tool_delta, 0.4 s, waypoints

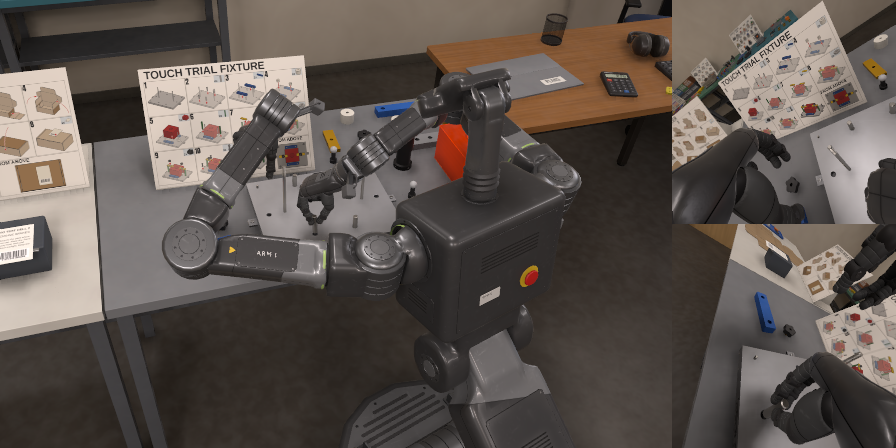R -14 1014 1149, -3 100 1, -97 -3 22, 3, tips 15 36 124, 24 52 126, 6 54 125, -10 43 56, -22 42 51. L -131 873 1163, 0 100 0, 53 0 -85, 53, tips 14 -13 125, 24 -81 126, 6 -80 125, -10 -40 66, -21 -39 60. Base. Camera 1084, 2 67 74, 100 -4 0

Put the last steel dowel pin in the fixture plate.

R500499509500500500497t500507498i500497499m500496498r500499501l500500500 L500500500500500500500t500499500i500500500m500500500r500500500l501500499 B500500500
